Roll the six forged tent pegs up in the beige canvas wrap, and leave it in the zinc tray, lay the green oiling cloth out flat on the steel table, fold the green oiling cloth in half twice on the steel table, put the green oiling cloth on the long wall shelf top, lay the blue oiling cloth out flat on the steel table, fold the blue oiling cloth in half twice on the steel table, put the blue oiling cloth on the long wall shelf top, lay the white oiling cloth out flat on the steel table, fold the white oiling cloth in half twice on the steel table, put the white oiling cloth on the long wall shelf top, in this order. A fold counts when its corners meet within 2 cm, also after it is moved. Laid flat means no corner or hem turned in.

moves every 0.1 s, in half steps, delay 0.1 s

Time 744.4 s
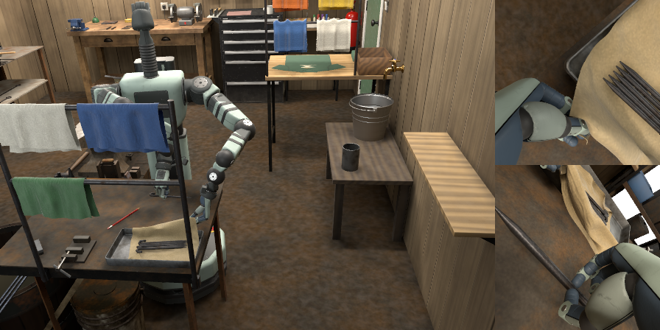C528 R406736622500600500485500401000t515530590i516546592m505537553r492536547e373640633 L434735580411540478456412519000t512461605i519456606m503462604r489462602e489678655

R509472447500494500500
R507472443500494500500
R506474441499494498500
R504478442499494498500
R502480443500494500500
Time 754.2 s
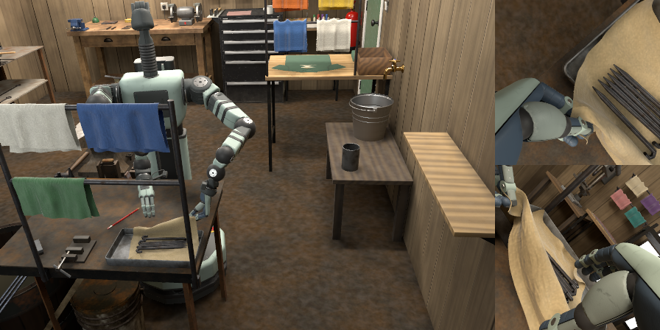C528 R400729587513592463522461411072t513499605i518583606m503584605r490583602e355635626 L435731579411540478456412519000t512461605i519456606m503462604r489462602e490675655

R513514511492490493500t500501500i500499500m500498500 L500486500
R516514507492490493500t500507500i500495500m500497500 L500486500
R515514506492492493500t500497499i500501500m500499500 L499486498
R513512507493492495500t500502500i500498500m500498500 L499488498
R509508504495494496500t500493499i500503499m500501500e513512502 L498490501
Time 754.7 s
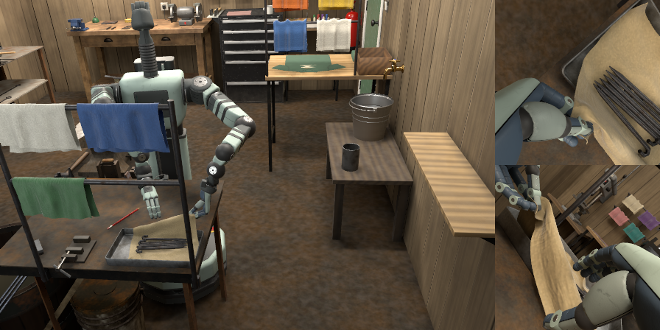C528 R404733589522588457526452416064t513503605i518579606m503580605r490582602e359638627 L435728578411540478456412519000t512461605i519456606m503462604r489462602e490674654

R506504503496498498500e502512499
Re499508498 L498496501
R499500503
hold
hold
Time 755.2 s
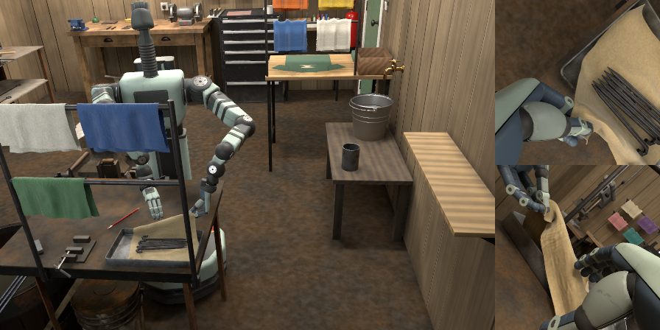C528 R406734589524586456527450418070t513499605i518581605m503581605r490582602e361640627 L435727577411540478456412519000t512461605i519456606m503462604r489462602e489673653

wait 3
R499496503 L497498502
hold
R498498501
hold
hold
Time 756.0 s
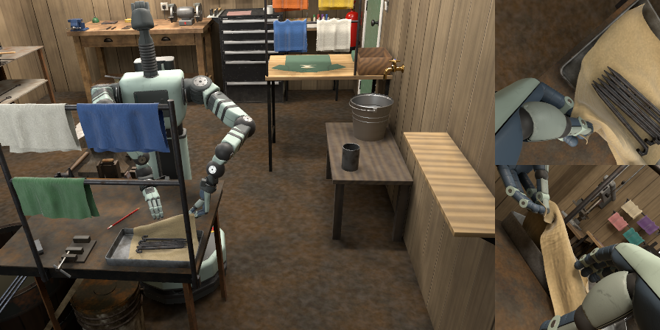C528 R406734589524586456527450418070t513498605i518581605m503581605r490582602e361640627 L435727577411540478456412519000t512461605i519456606m503462604r489462602e489673653

Rr500499500 L498496501
R498498504t500501500i500499500m500499500r500498500 L500496500497500499500
R496496505t500503500i500497500 L504496495494500501500
R494494506t500509501i500494501m500497500r500497500 L507494492491500500500
R494492506t500501500i500498500 L508492491491500500500
R491492505t500504500i500496500m500498500r500497500 L509492488489500501500
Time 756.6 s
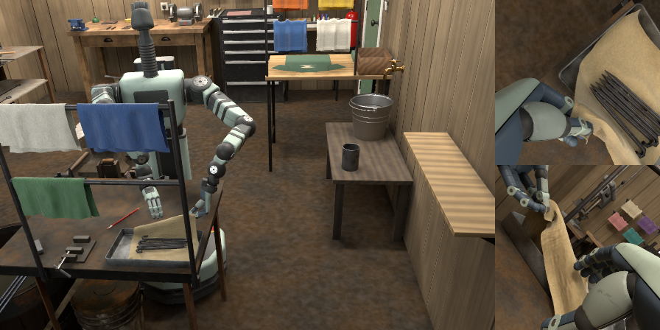C528 R406733589524586456527450418064t513502605i517577605m503579605r490579602e360640627 L436726576411539477456413523000t512461605i519456606m503461605r489462602e490673654

R490492506t500513499i500492500m500496500 L510492485487500501500
R491494508t500499499i500499500m500497500r499497500 L511492487488500500500
R492494507t500498499i500501500 L511490487488500500500
R492492507i500502500m500498500r500498500 L511490487488500502500
R494492506 L509492488489500501500
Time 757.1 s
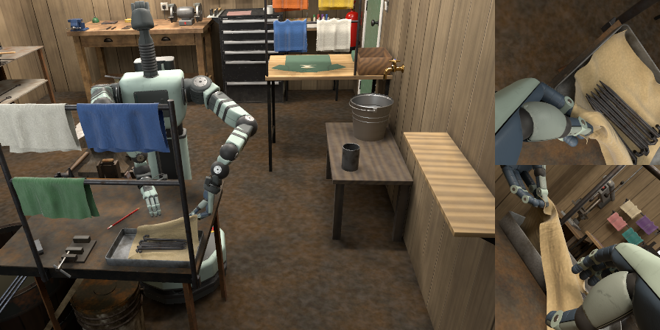C528 R403732591524586456527450418056t513506604i517573606m503575605r489575602e359638627 L439724571411535473457416532000t512461605i519457606m503461605r489462602e492673656

R494494506r500499500 L508494491491500500500
Rr500499500 L504494495
R495498503 L502496499496500500500
hold
hold
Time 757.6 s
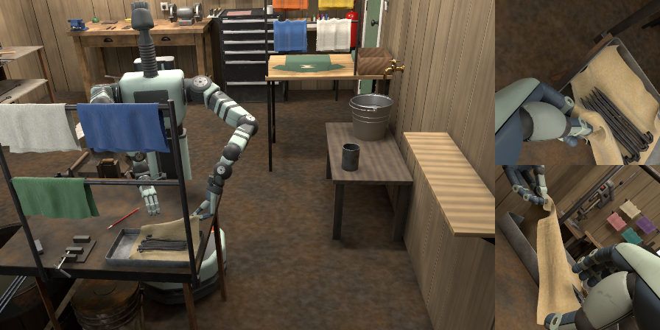C528 R402731591524586456527450418056t513505604i517573606m503574605r489574602e358637627 L441723569410533471458417537000t511461605i519457606m503461605r489462602e492674657

R499498503
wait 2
R498496501 L498498504502498499500
R496494500503500501500t500501500i500499500m500499500r500499500 L495500507504500500500
R492490498504502502500 L491500512508500498500
R490486494505504504500t500502500m500498500r500498500 L488504516512500498500
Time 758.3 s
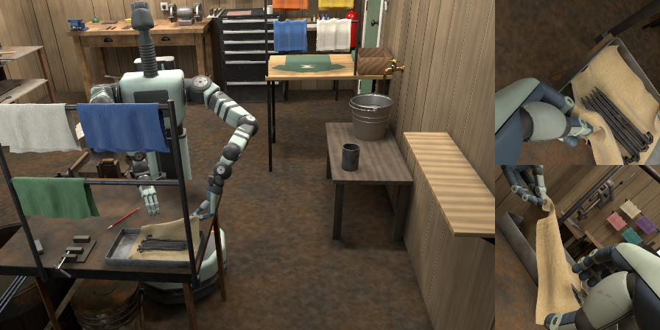C528 R402731591523587456527451417055t513505604i517573606m503573605r489574602e358636627 L440724570410533471458417536000t511461605i519457606m503461605r489462602e492674657

R490482490506506503500t500504500m500499500 L483506519515500498500
R486482487507506505500t500509500i500497500m500498500r500498500 L481506520517500497500
R486484487507506505500t500501500i500498500 L484508521519500496500
R487486485507506505500i500499500 L486510520517500497500
R488488484506504503500i500499500m500499500 L486510520511500499500
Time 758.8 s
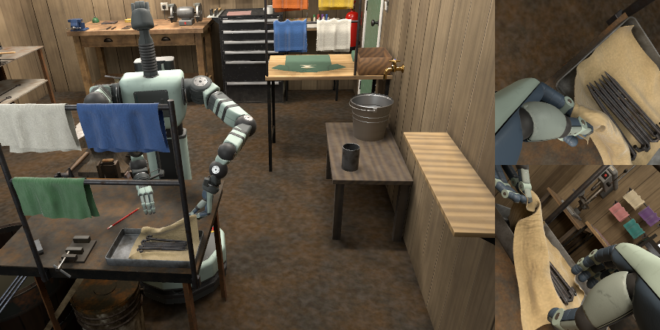C528 R399727588517590461525458413048t513511604i517571606m503571605r490571602e352631627 L437726575411539476456413522000t512461605i519456606m503461605r489462602e489672653

R487488485506504503500t500499500m500499500r500499500 L488510519
R486490483506504503500 L490512519
R486490480505504502500t500501500i500499500m500499500r500499500 L489512518
R487492477505504502500e486496499 L489514518e498518505
R487492477504504502500i500499500m500499500r500499500 L490516515
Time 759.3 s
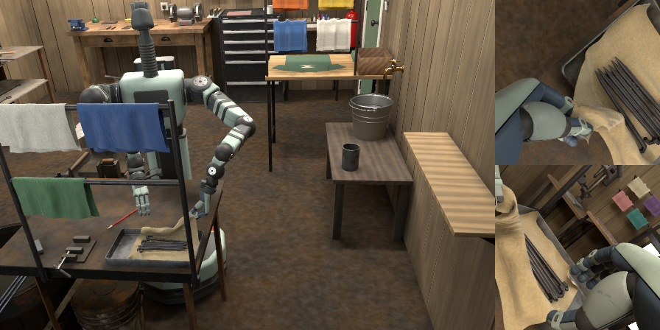C528 R396724583514593465523463410049t513509604i517570606m503570605r490570602e350628627 L434729578411540477455413520000t512461605i519456606m503462605r489462602e490674654

R487494477504504502500m500499500 L492514514
R486494476505504502500t500501500i500499500m500499500r500499500 L493514513
R487494477505504502500 L493514513
R489496481504504502500 L494512510
R492498486 L497508506
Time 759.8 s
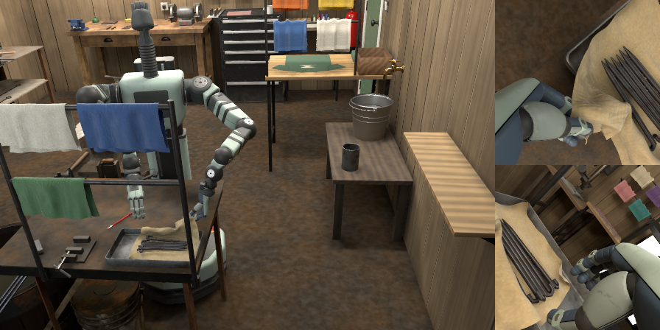C528 R393723576510595470520468407046t513510604i517569606m504569605r490569602e347626627 L432734582411540478455413520000t512461605i519456606m503462605r489462602e491677657

R495500491 L498504504
L498502504
R498498501
hold
hold
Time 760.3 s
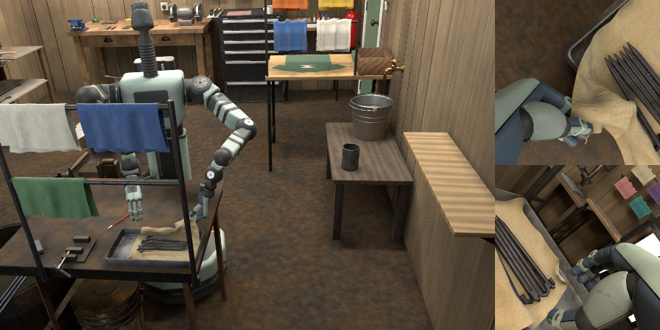C528 R392723574509595470519469407046t513510604i517569606m504569605r490569602e347627627 L432735582411540477455413520000t512461605i519456606m503462605r489462602e491678657

L501498502
L506500503
L512502505
L516504505
L518504504
L521504504
